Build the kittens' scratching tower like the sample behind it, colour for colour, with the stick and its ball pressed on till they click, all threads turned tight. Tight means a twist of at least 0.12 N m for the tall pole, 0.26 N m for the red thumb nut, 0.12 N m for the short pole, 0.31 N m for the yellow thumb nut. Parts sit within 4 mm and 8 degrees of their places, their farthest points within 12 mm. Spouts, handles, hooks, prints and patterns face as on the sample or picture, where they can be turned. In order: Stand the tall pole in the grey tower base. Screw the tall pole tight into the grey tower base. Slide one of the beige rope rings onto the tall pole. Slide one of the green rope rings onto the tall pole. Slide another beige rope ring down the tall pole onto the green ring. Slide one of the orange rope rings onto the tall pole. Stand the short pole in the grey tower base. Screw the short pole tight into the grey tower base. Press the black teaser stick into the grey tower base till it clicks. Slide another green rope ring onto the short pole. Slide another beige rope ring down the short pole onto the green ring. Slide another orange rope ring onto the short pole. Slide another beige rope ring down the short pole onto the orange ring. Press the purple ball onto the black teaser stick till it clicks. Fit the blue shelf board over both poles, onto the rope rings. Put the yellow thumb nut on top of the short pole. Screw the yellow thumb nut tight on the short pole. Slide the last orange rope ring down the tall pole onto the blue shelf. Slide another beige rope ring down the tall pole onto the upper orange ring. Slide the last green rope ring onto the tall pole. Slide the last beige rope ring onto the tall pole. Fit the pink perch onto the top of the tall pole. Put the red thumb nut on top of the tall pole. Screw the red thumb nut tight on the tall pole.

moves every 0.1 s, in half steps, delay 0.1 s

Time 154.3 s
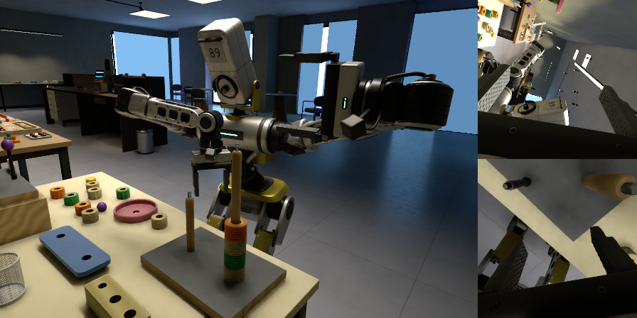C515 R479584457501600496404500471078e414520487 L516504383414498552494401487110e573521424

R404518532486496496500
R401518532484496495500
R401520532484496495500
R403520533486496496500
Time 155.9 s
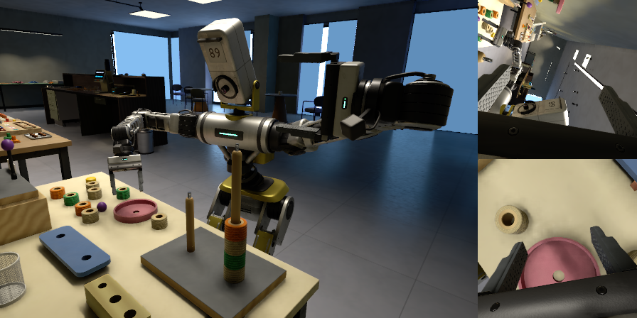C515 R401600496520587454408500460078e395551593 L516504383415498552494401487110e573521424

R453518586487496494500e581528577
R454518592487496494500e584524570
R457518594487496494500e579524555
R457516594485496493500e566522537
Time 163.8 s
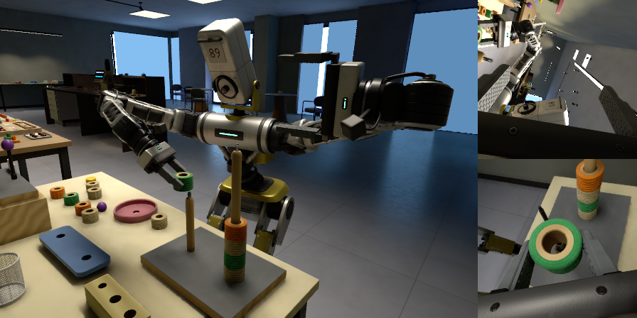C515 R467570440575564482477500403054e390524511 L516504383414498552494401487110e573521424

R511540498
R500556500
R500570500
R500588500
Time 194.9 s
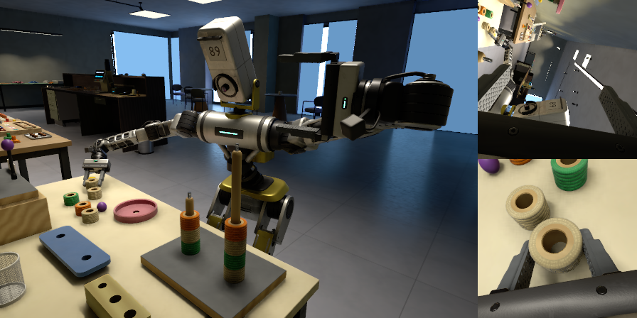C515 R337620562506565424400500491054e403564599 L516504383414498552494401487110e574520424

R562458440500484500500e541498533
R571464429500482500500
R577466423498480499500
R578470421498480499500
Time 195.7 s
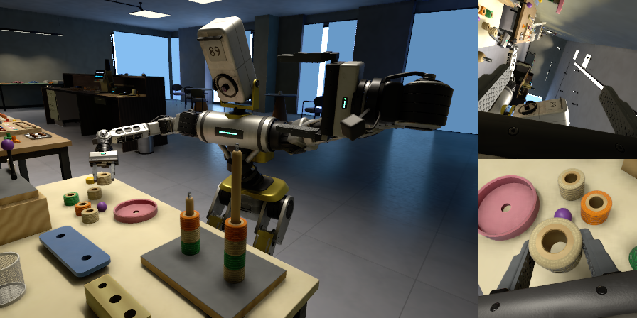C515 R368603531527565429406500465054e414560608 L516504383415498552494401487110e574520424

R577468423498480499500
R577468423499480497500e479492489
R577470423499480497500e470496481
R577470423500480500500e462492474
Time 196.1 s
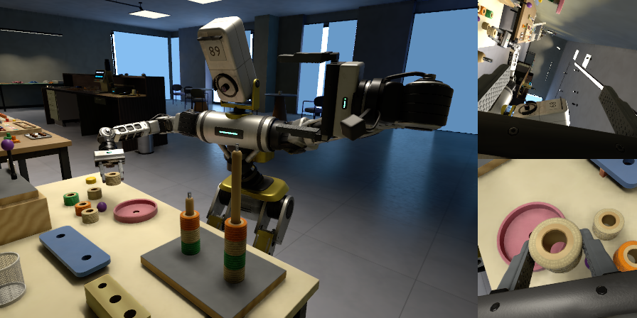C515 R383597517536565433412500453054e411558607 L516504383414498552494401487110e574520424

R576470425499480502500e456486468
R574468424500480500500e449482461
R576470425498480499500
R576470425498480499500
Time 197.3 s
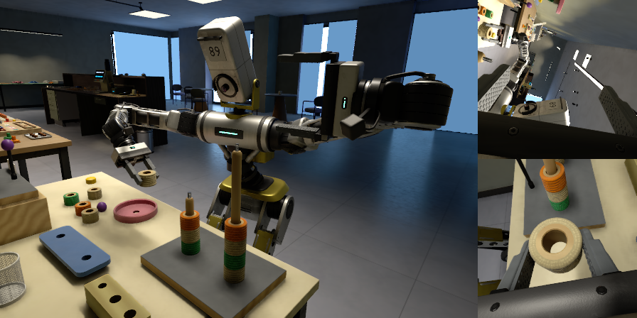C515 R435577465563565456442501418054e379536555 L516504383414498552494401487110e574520424

R569470428498482499500e504466382
R561474437498484499500e511472400
R549478448498486499500
R534484465498490499500
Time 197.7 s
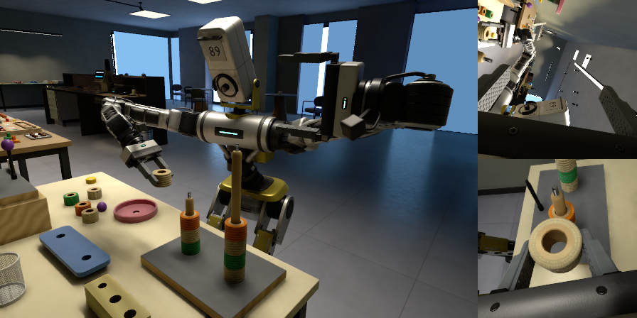C515 R449571451568565465454501411054e380530533 L516504383414498552494401487110e574520424

R520490480
R508496491500498500500
R502498497
hold
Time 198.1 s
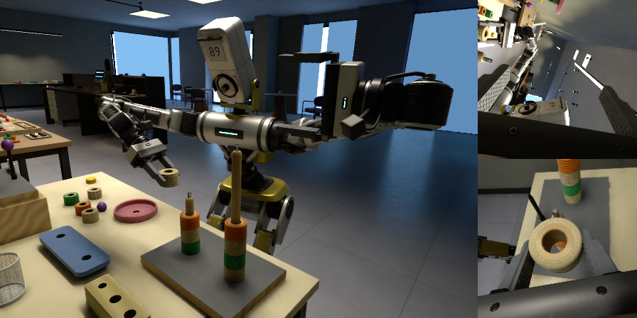C515 R453569447569564467457501410054e381530529 L516504383414498552494401487110e574520424

hold
R509500496
R524500489
R541498481
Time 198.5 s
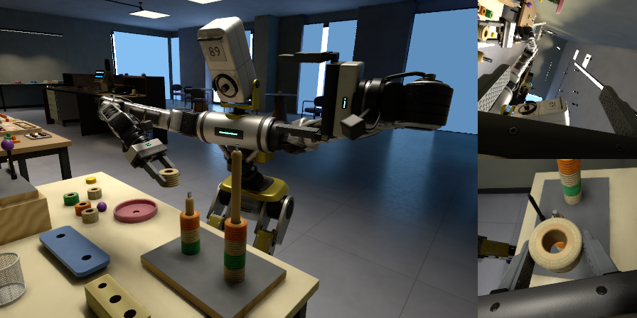C515 R454569447569564468457501410054e381530528 L516504383414498552494401487110e574520424

R552498474
R555502473497502501500
R551508475
R533518485e514494471
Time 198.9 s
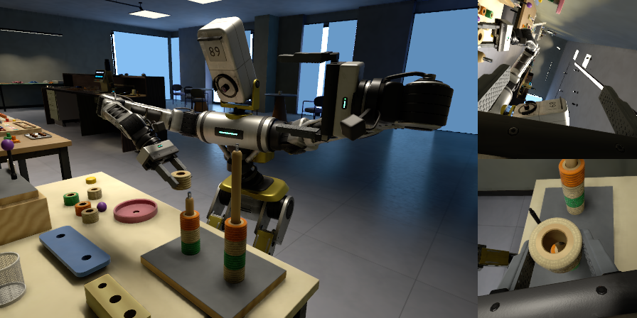C515 R464569442569564467457500410054e385527519 L516504383414498552494401487110e574520424

R514532492e506504483
R503544499e502512489
R500550500
R500558500
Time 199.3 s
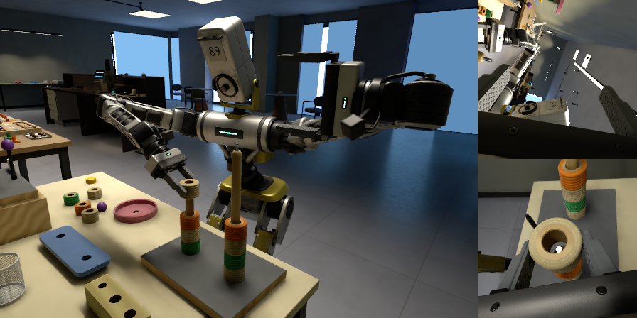C515 R468576440569564466456500410054e387527514 L516504383414498552494401487110e574520424

R500562500
R500546500
R498526499
R497510501
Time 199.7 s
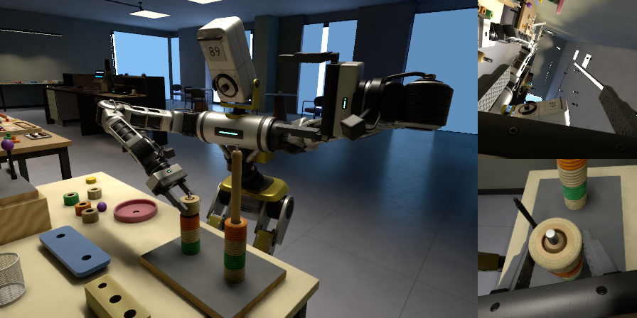C515 R469587439569564466456500410054e387533512 L516504383414498552494401487110e574520424

R499504502
hold
hold
R500502500500500500518
hold
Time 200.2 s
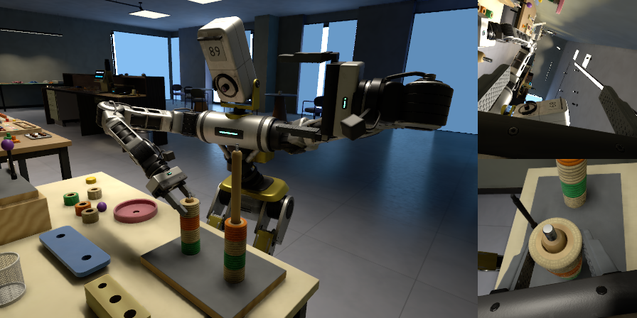C515 R468589439569564466456499410054e387534512 L516504383414498552494401487110e574520424

hold
hold
R496496502
R486490508
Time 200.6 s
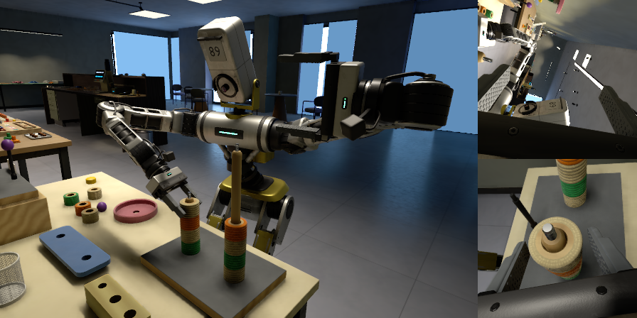C515 R468589440569564466456499410072e387534512 L516504383414498552494401487110e574520424

R469484516
R450478527502498501500
R433484538504500505500
R424496549505500510500
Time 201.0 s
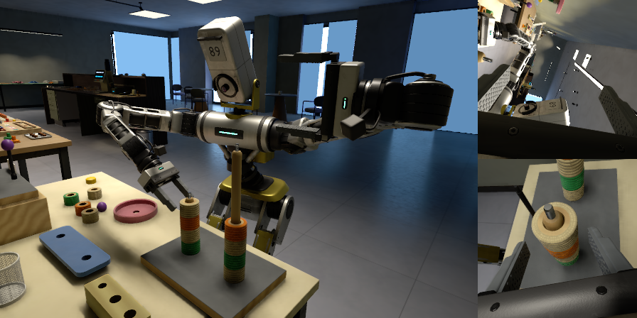C515 R460585444569565467457500410072e383534519 L516504383414498552494401487110e574520424

R420512559506500516500e484492570
R417524564509500520500e487490572
R415532567512500522500e490496572
R414536569512500522500e494504570
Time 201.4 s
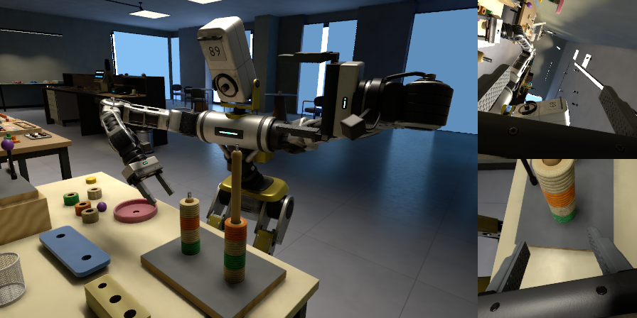C515 R442588457560574470456499410072e379533535 L516504383414498552494401487110e574520424

R414536569512500522500e497508569
R414534569511498524500e499510568
R414534569511498524500e503514563
R412534568512500522500e505514563
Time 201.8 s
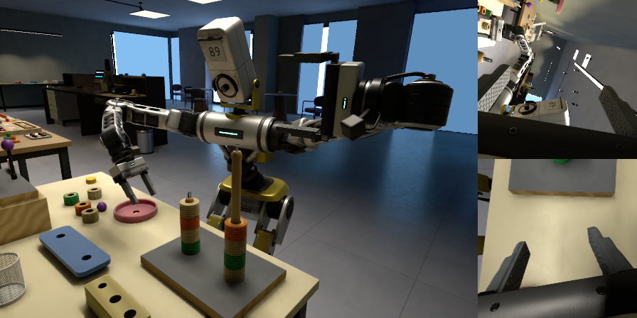C515 R424596471547585477457499410072e378535550 L516504383414498552494401487110e574520424

R412534568512500522484
R412534568511500524500
R413534570511500524500
R413532570511500524500
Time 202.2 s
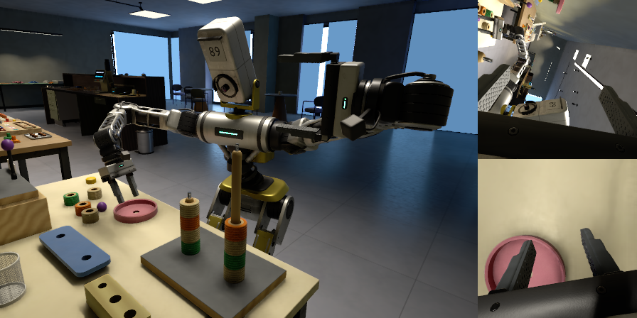C515 R406603486533593484457500410056e380539564 L516504383414498552494401487110e574520424

R412532568511500524500
R412532568511500524500
R411532569512500522500
R412530568512500522500
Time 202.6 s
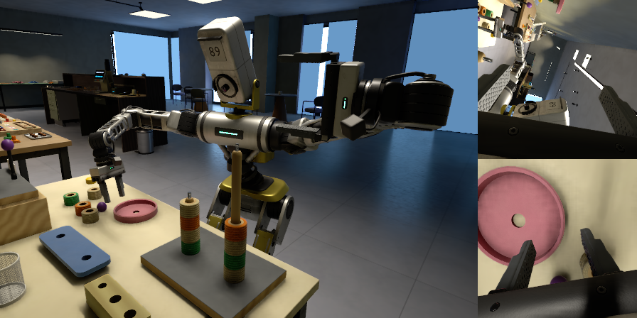C515 R385610503515599492457500410056e385546578 L516504383414498552494401487110e574520424

R421528561511500521500
R435524551510500518500
R450516537508500514500
R468510525504500509500
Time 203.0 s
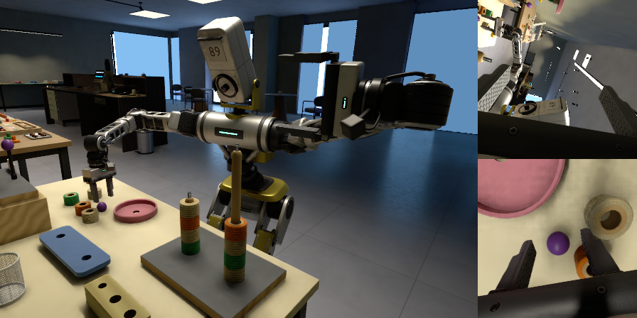C515 R370615514502600499457500410056e388549583 L516504383414498552494401487110e574520424

R483506513501500506500
R492502505
hold
hold
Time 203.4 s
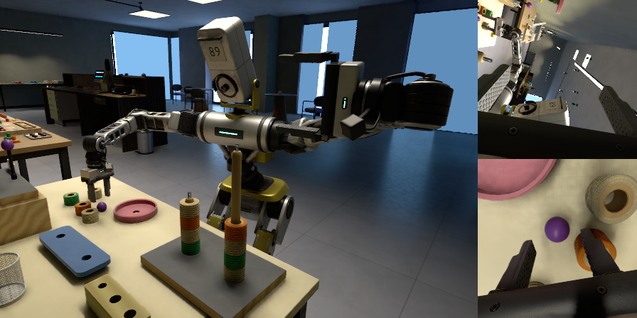C515 R368616516500600500457500410056e388549584 L516504383414498552494401487110e574520424

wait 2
R503514499
R503528499
R500542500
R500548500
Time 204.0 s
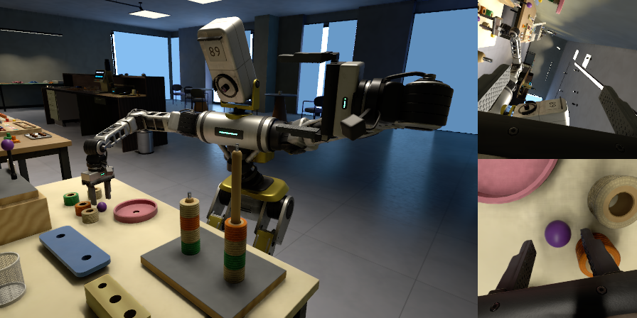C515 R368620516500600500457500410056e388549584 L516504383414498552494401487110e574520424

R500542500502500501500
R500528500
R500514500
hold
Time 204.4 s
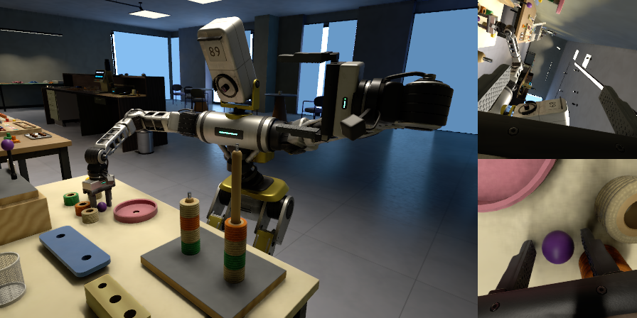C515 R368628516500600500457500410056e386548581 L516504383414498552494401487110e574520424

hold
R500500500500500500460
R500500500500500500460
R500500500500500500460
R500500500500500500490
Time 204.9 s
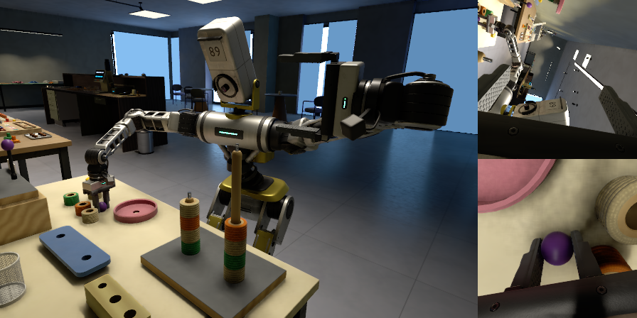C515 R368628516500600500457500410033e386548581 L516504383414498552494401487110e574520424

R500500500500500500490
R500500500500500500490
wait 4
R501486498
R504472498
R516456494
R535446486
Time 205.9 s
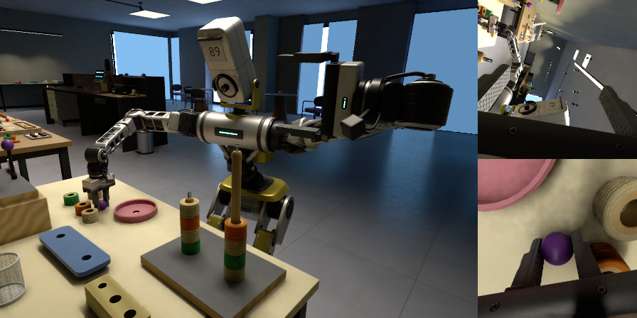C515 R368625516500600500457500410033e387548582 L516504383414498552494401487110e574520424

R561452475
R585464466
R597472462
R601476460
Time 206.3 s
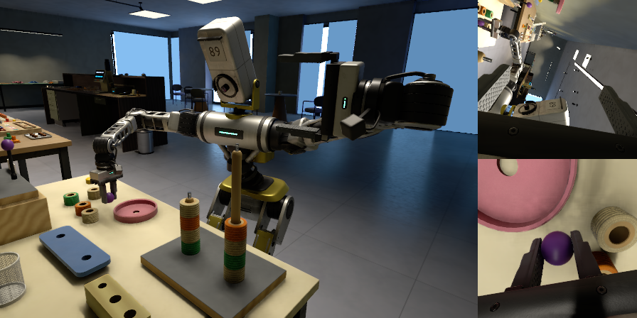C515 R383615510499600500457500410033e386547580 L516504383414498552494401487110e574520424

R602476458
R605476457
R605476457e473466415
R604478459e479462399
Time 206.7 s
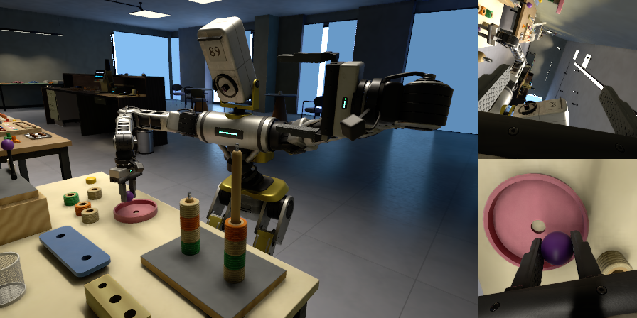C515 R403610502499600501457500410033e381544569 L516504383414498552494401487110e574520424

R602476458e486462387
R602476458e496464379
R603476456e508462371
R603476456e522462367
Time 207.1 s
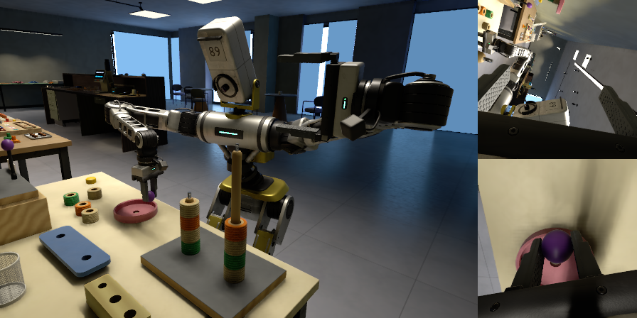C515 R428604492499600501457500410033e379533538 L516504383414498552494401487110e574520424

R603476456e535464370
R602476455e547470376
R599478451e557478384
R597478448e566478395
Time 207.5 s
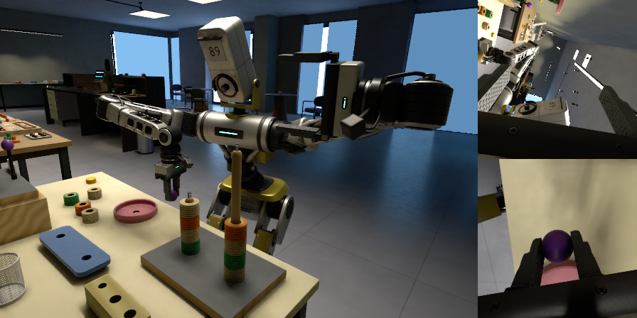C515 R447600484499600501457500410033e386528517 L516504383414498552494401487110e574520424

R593476443e573480407
R589476438e576484418
R583476432e575490429
R579478427e574494438
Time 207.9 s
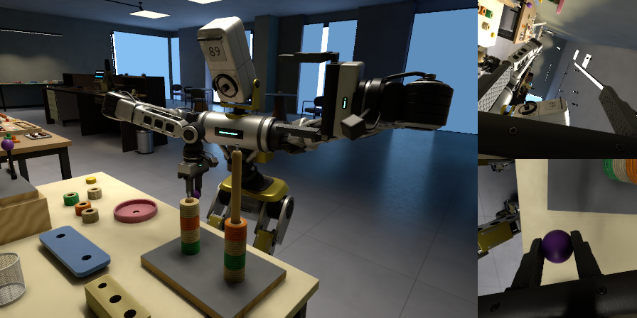C515 R467595472499600501457500410033e402524495 L516504383414498552494401487110e574520424

R574478421498500499500
R569478421
R558482428
R547486440
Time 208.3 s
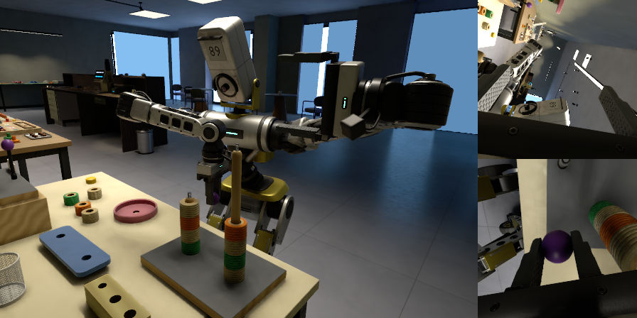C515 R484590455499600501457500410033e419523483 L516504383414498552494401487110e574520424

R532490456
R519494474
R507496488
hold
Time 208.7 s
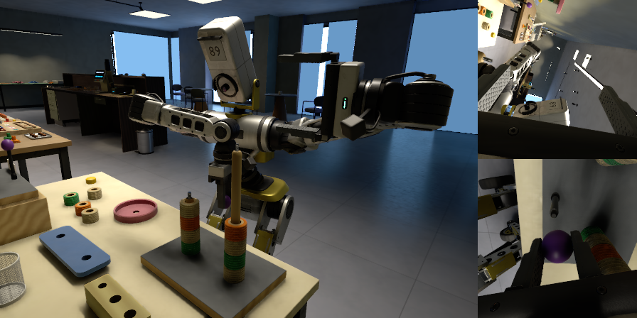C515 R492587445500600500457500410033e428524478 L516504383414498552494401487110e574520424

hold
hold
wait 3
R507500497
R514498492
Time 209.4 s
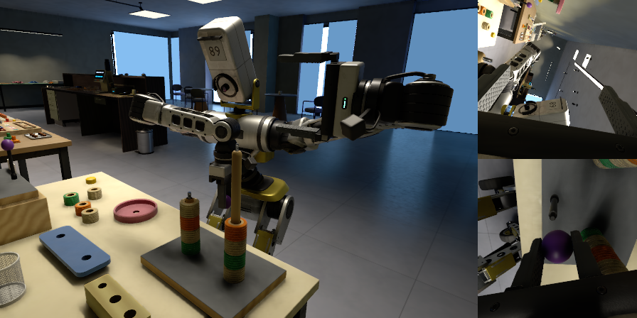C515 R492587445500600500457500410033e429524478 L516504383414498552494401487110e574520424

R521498489
R524498489
R520502491
R513508494
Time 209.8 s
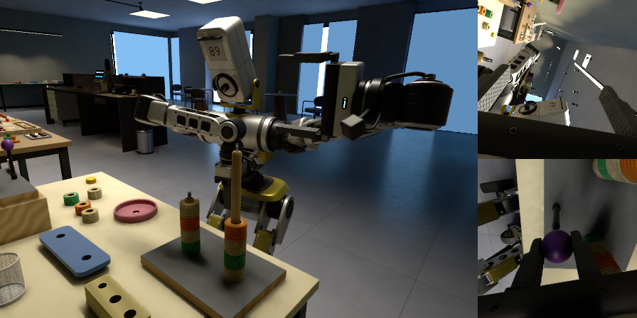C515 R496587443500600500457500410033e433524477 L516504383414498552494401487110e574520424

R507510497
R501508498
hold
hold
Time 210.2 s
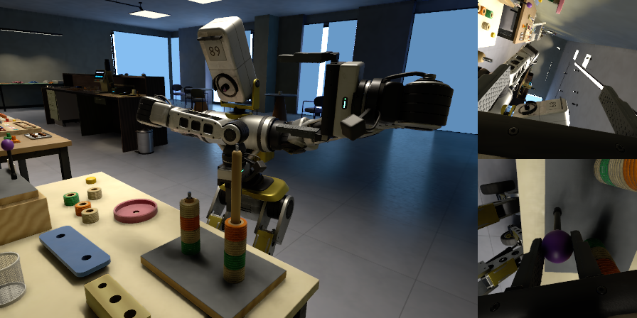C515 R497589442500600500457500410033e434525476 L516504383414498552494401487110e574520424

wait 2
R500502500
R500504500
R499506502
R499508502
R500508500
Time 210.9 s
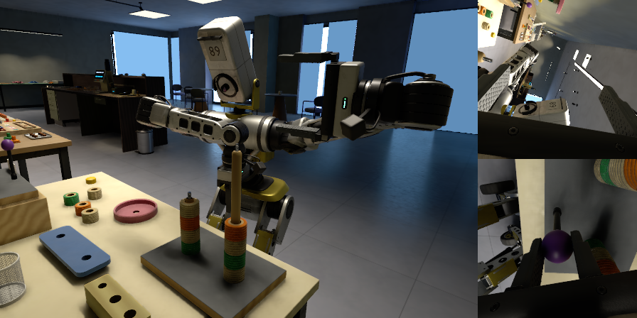C515 R497589442500600500457500410033e434526476 L516504383414498552494401487110e574520424

hold
hold
hold
R500508500
R500516500
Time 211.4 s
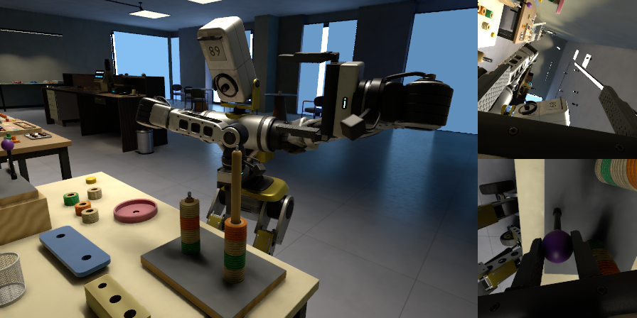C515 R497591442500600500457500410033e434526476 L516504383414498552494401487110e574520424

R500522500
R500522500
R497528501
R498532499
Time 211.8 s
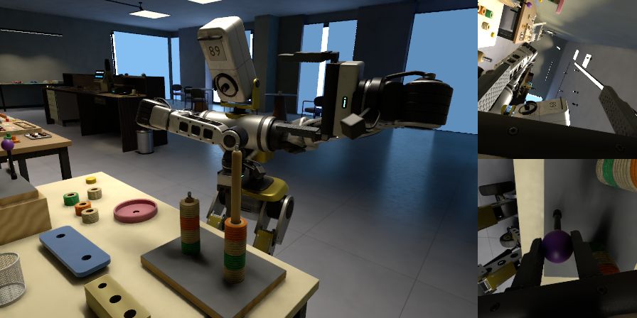C515 R497593442500600500457500410033e434527476 L516504383414498552494401487110e574520424

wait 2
R497534501
hold
R497532501
R497526501
R497518501
R497512501
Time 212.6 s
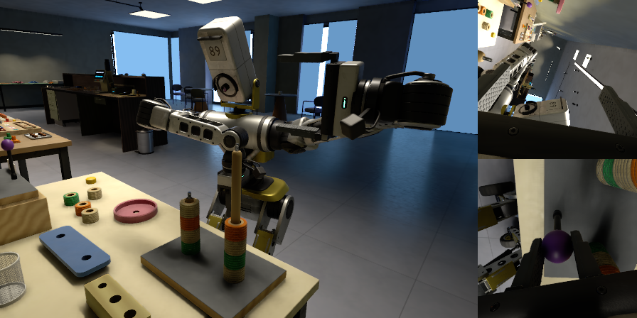C515 R497593442500600500457500410033e434528476 L516504383414498552494401487110e574520424

R497506501
R497502501
R498498499
hold
hold
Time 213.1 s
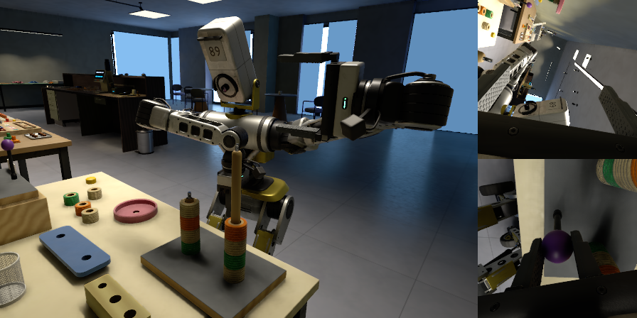C515 R497593442500600500457500410033e434528476 L516504383414498552494401487110e574520424

R497498501500500500510
R497498501500500500508
hold
hold
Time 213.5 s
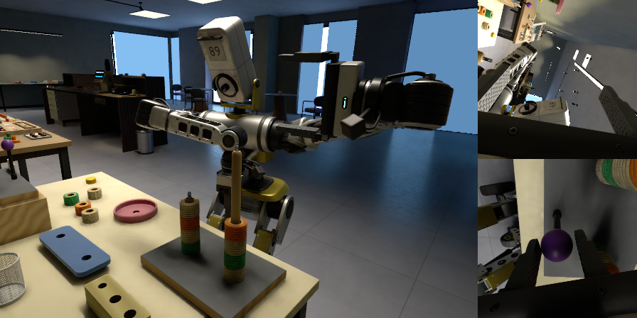C515 R497592442501600500457500410041e434527476 L516504383414498552494401487110e574520424

R500502500499500502511
hold
R502500501500500500500
hold
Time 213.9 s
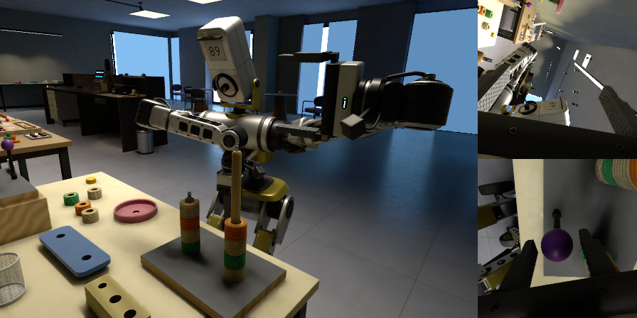C515 R497593442500600500457500410052e434527476 L516504383414498552494401487110e574520424

R500498500
R500488500
R498474499
R491452499
R477436499498502496500
